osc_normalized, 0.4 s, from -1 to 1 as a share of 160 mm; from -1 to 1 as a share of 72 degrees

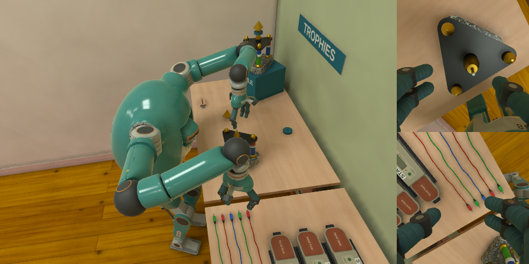R 429 -385 305, 1 1 -100, -97 22 -1, 50, tips 0 -34 146, 12 33 147, -12 33 147. L 370 56 270, 0 0 -100, -34 -94 0, 68, tips 0 43 145, 12 -42 147, -12 -42 146. Base. Camera 509 -874 1056, -26 70 -66, 96 24 -11

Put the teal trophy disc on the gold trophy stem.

[0.000, 0.000, 0.000, 0.000, 0.000, 0.000, 0.21, 0.000, 0.000, 0.000, 0.000, 0.000, 0.000, 0.000, 0.000, 0.000, 0.337, 0.379, -0.103, 0.000, 0.003, 0.080, -0.10, 0.000, 0.000, 0.000, 0.000, 0.000, 0.000, 0.000, 0.000, 0.000, 0.000, 0.000, 0.000]
